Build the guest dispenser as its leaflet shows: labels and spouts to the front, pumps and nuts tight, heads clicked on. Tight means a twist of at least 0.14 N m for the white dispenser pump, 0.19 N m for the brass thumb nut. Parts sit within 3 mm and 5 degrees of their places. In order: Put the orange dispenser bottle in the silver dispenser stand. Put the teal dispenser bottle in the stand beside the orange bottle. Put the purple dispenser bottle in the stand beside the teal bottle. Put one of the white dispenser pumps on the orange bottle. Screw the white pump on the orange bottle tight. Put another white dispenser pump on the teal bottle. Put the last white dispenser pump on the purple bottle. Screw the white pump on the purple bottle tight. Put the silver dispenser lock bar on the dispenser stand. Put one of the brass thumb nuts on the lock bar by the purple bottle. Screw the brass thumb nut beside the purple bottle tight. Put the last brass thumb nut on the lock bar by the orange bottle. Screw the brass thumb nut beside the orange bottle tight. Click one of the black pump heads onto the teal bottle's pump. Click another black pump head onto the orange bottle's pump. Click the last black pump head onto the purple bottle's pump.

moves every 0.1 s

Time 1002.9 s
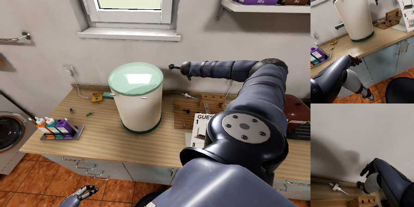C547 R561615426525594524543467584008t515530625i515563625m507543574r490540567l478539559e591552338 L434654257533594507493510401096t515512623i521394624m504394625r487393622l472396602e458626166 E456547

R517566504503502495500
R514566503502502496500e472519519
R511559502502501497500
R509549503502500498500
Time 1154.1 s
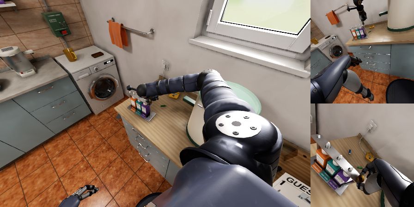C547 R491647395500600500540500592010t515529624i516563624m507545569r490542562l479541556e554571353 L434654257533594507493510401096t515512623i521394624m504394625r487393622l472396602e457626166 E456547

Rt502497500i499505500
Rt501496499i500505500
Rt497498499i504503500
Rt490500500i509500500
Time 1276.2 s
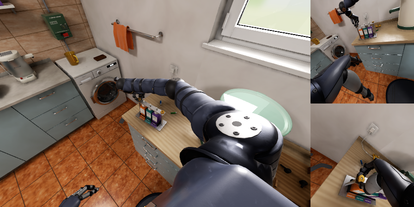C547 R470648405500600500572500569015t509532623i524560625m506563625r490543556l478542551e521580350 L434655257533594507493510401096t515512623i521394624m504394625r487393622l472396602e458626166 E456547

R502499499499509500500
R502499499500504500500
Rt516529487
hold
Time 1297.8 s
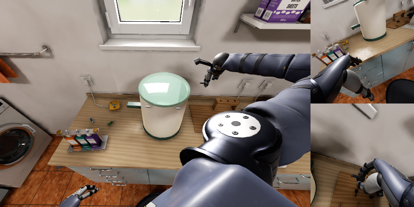C547 R578609399500600499537501593016t515531624i524561625m507562625r490542556l478542550e610535311 L434655257533594507493510401096t515512623i521394624m504394625r487393622l472396602e457626166 E456547

R451457497499483500500
R446463495499481501500
R443469493500478501500
R441474491500477500500
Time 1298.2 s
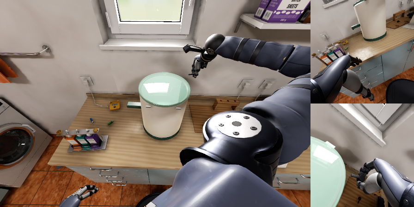C547 R556591397500600498510502599016t515531624i524561625m507562625r490542556l478542550e608537315 L434655257533594507493510401096t515512623i521394624m504394625r487393622l472396602e457626166 E456547

R441479488500476500500
R445483488501477501500
R453485489501480501500
R465490491500485501500
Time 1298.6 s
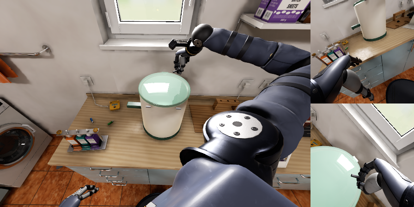C547 R531582392500600499475501597016t515531624i524561625m507562625r490542556l478542550e603541324 L434655257533594507493510401096t515512623i521394624m504394625r487393622l472396602e457626166 E456547

R476496493500491501500
R486500495500496501500
hold
hold
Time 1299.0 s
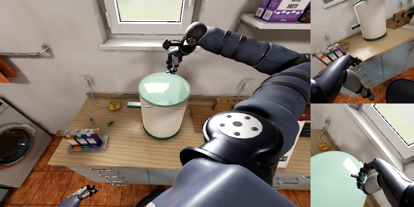C547 R522580389500600499464501593016t515531624i524561625m507562625r490542556l478542550e601543327 L434655257533594507493510401096t515512623i521394624m504394625r487393622l472396602e457626166 E456547

R500500500500500500500
Rt499518494i499492498r500501500
B500500503
B500500512
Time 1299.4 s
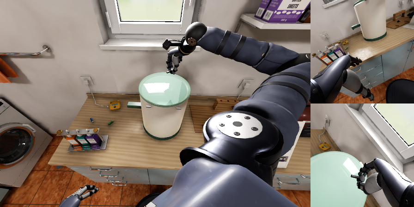C547 R522580390500600499464501593016t514531624i524561625m507563625r490543556l478542550e601543327 L434655257533594507493510401096t515512623i521394624m504394625r487393622l472396602e457626166 E456547

B500500525
L499500499 B500500539
R497499500 B500500550
B500500559
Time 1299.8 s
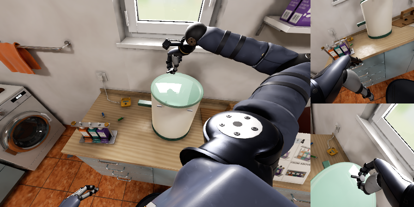C547 R522580390500600499464501593016t514531624i524561625m507563626r490543556l478542550e600543328 L434655257533594507493510401096t515512623i521394624m504394625r487393622l472396602e457626166 E456547

B500500566
R499500499 B500500572
L500500499 B500500575
Rt502518494m499489495 B500500575
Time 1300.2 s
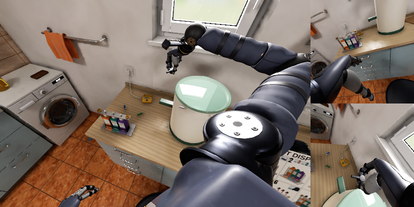C547 R521580390500600499464501593016t514531624i524561625m507563626r490543556l478542550e603543325 L434655257533594507493510401096t515512623i521394624m504394625r487393622l472396602e456626167 E456547

B500500572
B500500567
B500500560
B500500551
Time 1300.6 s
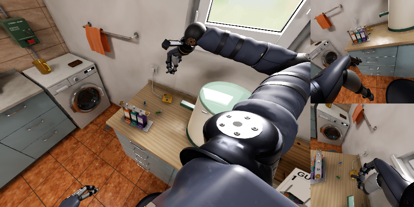C547 R521580390500600499464501593016t514531624i524561625m506562625r490543556l478542550e602543326 L434655257533594507493510401096t515512623i521394624m504394625r487393622l472396602e456626167 E456547

R502500500 B500500540
B500500528
L501500501 B500500515
R502500500
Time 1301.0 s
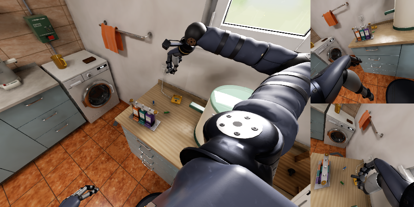C547 R522580390500600499464501593016t514531624i524561625m506562625r490543556l478542550e601543328 L434655257533594507493510401096t515512623i521394624m504394625r487393622l472396602e458626166 E456547

hold
hold
hold
hold
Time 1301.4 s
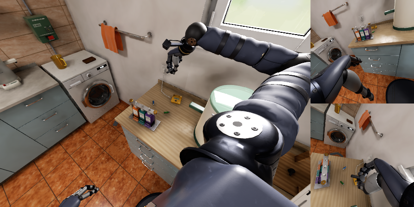C547 R522580390500600499464501593016t514531624i524561625m506562625r490543556l478542550e600543327 L434655257533594507493510401096t515512623i521394624m504394625r487393622l472396602e457626166 E456547

hold
R492508500500498500500
R484518501500496500500
R477528501500495500500
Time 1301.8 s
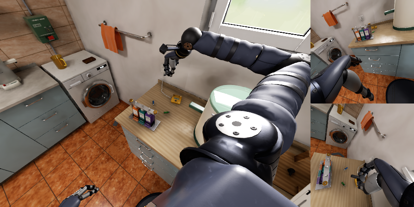C547 R517585390500600499460501592016t514531624i524561625m506562625r490543556l478542550e599544330 L434655257533594507493510401096t515512623i521394624m504394625r487393622l472396602e457626166 E456547

R470535501500493500500
R464543500500491500500
R461547499500490500500
R460550498500490500500
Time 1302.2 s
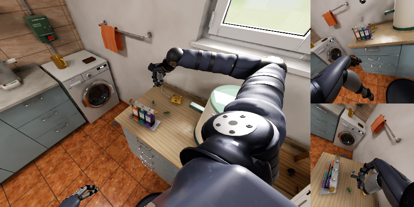C547 R504602390500600499450501586016t514531624i524561625m506562625r490543556l478542550e591551338 L434655257533594507493510401096t515512623i521394624m504394625r487393622l472396602e457626166 E456547

R460551498501491500500
R461551498501491500500
R463549498501491501500
R468544498501493501500
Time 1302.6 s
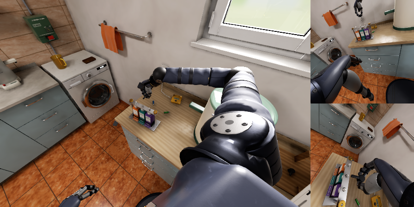C547 R485627389500600499437501578016t514531624i524561625m506562625r490543556l478542550e578564346 L434655257533594507493510401096t515512623i521394624m504394625r487393622l472396602e457626166 E456547

R475537498501495500500t503518494i498492497e477519508
R483528498500497500500
R490519499500498501500
R496510499
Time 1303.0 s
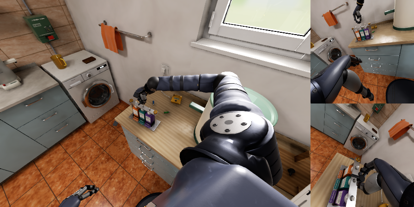C547 R478638388500600499434501575016t516531624i523561625m506562625r490543556l478542550e570570348 L434655257533594507493510401096t515512623i521394624m504394625r487393622l472396602e457626166 E456547

hold
R500500500
hold
Rt500518494m500490496
hold
